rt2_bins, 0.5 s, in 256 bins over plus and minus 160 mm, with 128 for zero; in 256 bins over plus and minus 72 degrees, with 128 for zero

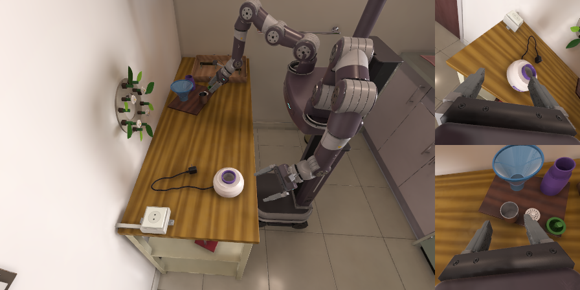R 531 -321 126, 68 8 -73, 12 -99 0, 69. L 280 401 146, 81 6 -59, 32 -88 34, 94. Base. Camera 427 853 897, 4 -66 -75, -100 -5 -1

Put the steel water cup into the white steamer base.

0 133 128 124 128 127 127 68 129 128 128 128 128 128 0 128 128 128
